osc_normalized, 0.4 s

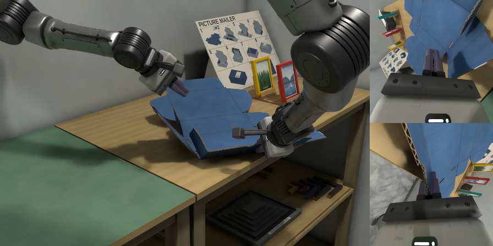R 384 -349 27, 64 41 -65, 55 36 76, 3. L 361 -136 174, 49 -52 -70, -49 49 -72, 0. Base. Camera -616 -434 488, 89 26 -37, 28 -96 -2

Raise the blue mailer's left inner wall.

[-0.304, 0.181, -0.020, 0.104, -0.201, -0.339, 1.00, -0.100, 0.127, -0.044, 0.051, 0.064, 0.062, 0.89, 0.000, 0.000, 0.000]
